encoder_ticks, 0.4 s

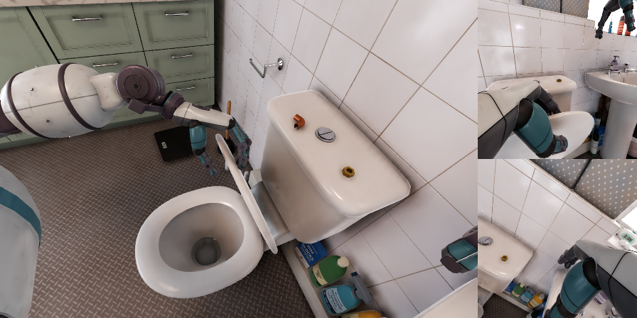R joints 146 28 -82 124 -103 98 -86, 598 54 578, 0 0 -100, 100 0 0, 119, tips 21 -14 152, 30 130 154, 6 130 155. L joints -15 48 50 137 99 -48 2, 449 371 330, 13 -60 -79, -96 11 -25, 43, tips 21 -27 154, 30 -91 156, 6 -90 154. Torso joints 273. Camera 325 83 749, 30 55 -78, 92 -38 8
3714,2370,1116,3458,881,3164,1067,119,21,-14,152,30,130,154,6,130,155,1873,2595,2614,3602,3175,1503,2072,43,21,-27,154,30,-91,156,6,-90,154,273

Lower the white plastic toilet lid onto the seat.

3715,2369,1116,3458,881,3165,1066,119,21,-14,152,30,130,154,6,130,155,1837,2400,2629,3598,3287,1408,1750,43,22,-25,154,30,-90,155,6,-90,154,272
